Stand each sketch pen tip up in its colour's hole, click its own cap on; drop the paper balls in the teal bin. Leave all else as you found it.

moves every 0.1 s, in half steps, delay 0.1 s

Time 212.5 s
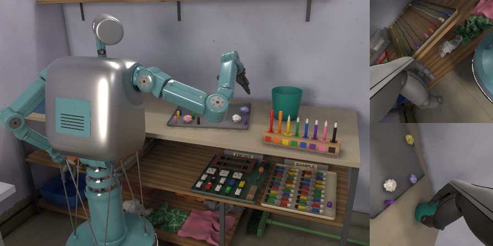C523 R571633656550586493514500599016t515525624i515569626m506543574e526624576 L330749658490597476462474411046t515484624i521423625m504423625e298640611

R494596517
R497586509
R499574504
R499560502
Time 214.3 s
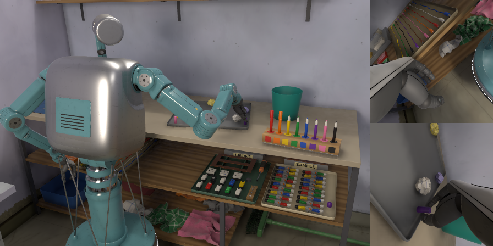C523 R569669659549587493514500599010t515529624i515564626m506543574e516641575 L330749658490597476462474411046t515484624i521423625m504423625e298640611

Ri501493500
Rt500504500i501493499
Rt500502499i500496498
Rt501507498i501493497m500500498
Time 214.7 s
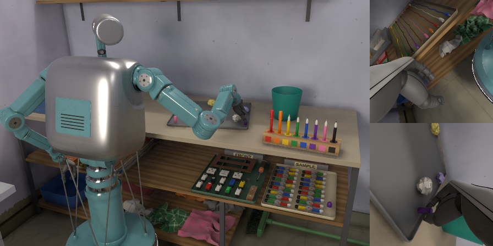C523 R570670659549587493514500599005t515531625i516557626m506543574e515642575 L330749658490597476462474411046t515484624i521423625m504423625e298640611

Rt501511496i501490496m500500497
Rm500500497
Rm500500497
Ri502490497m500500497
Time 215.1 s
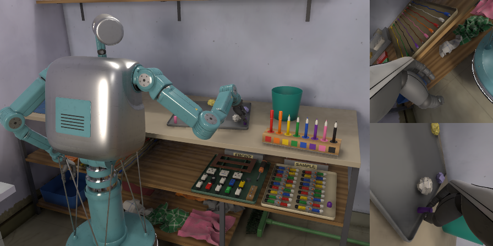C523 R569670659549587493514500599003t515532624i516557625m506544572e515642575 L330749658490597476462474411046t515484624i521423625m504423625e298640611

R500496500m500500497
R499478496500502500500m500500497
R501460485500508500500
R506460458500518500500m500500497
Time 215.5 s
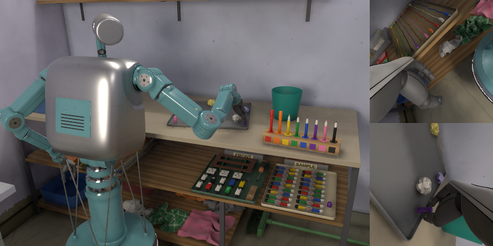C523 R569668659549587493515500599003t515533623i517557626m506544568e516641575 L330749658490597476462474411046t515484624i521423625m504423625e298640611

R509470429500524500500
R510482413500528500500t501509498m500500497
R510490413500530500500
R511492423498524499500
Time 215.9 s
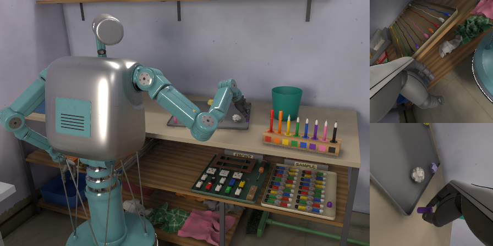C523 R571661645548587485530500595003t515533624i517557626m506544565e512641569 L330749658490597477462475411046t515484624i521423625m504423625e298640611

R508494437498516499500m500501498
R504498463
hold
hold
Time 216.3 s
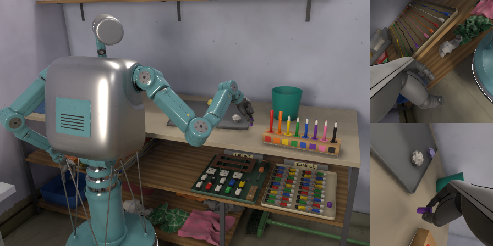C523 R572660632546587479542500591003t515532624i517556626m506545563e506644563 L330749658490597477462475411046t515484624i521423625m504423625e298640611

hold
R500498500
R500488500e501494503 L500490500e501494496
R500472500e500478500 L501476503e500480494
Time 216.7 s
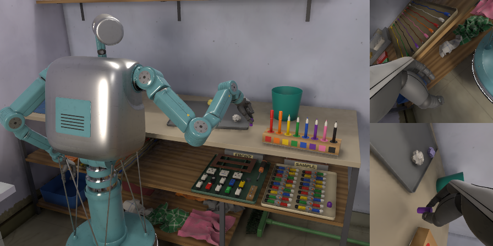C523 R572660632546586479542500591003t515532624i517556626m506545563e506644563 L330749658490597476462474411046t515484624i521423625m504423625e298640611

R500458500e501462498 L501460503e499468491
R500448500502500501500e503454497 L500450500503500499500e496460488
R500446500e505454497 L500446500e494458487
R500452500500500500500e505456497 L500452500500500500500e495462490
